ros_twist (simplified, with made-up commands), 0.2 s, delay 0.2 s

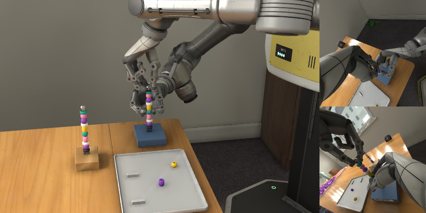R 549 -141 84, 42 87 -28, 90 -43 0, 3, tips 17 37 122, 19 64 124, 7 49 67, -11 46 60. L 548 -145 167, -16 21 -97, -58 77 26, 5, tips 17 -40 134, 26 -61 136, 6 -61 135, -11 -47 60. Base. Camera 1131 807 617, -50 -76 -42, -84 55 0

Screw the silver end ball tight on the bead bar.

right_twist: {linear: {x: 0.000, y: 0.000, z: 0.000}, angular: {x: 0.00, y: 0.00, z: 0.00}}
right_gripper: {position: 0.000}
right_thumb: {thumb_x: -0.005, thumb_y: 0.004, thumb_z: 0.002}
right_index: {index_x: 0.000, index_y: 0.000, index_z: 0.000}
right_middle: {middle_x: 0.000, middle_y: 0.000, middle_z: 0.000}
right_ring: {ring_x: 0.000, ring_y: 0.000, ring_z: 0.000}
left_twist: {linear: {x: -0.002, y: 0.004, z: 0.000}, angular: {x: 0.00, y: 0.00, z: 0.25}}
left_gripper: {position: 0.004}
left_thumb: {thumb_x: 0.005, thumb_y: 0.036, thumb_z: 0.007}
left_index: {index_x: 0.005, index_y: -0.025, index_z: 0.010}
left_middle: {middle_x: 0.000, middle_y: -0.020, middle_z: 0.005}
left_ring: {ring_x: 0.000, ring_y: 0.000, ring_z: 0.000}
cmd_vel: {linear: {x: 0.000, y: 0.000}, angular: {z: 0.00}}
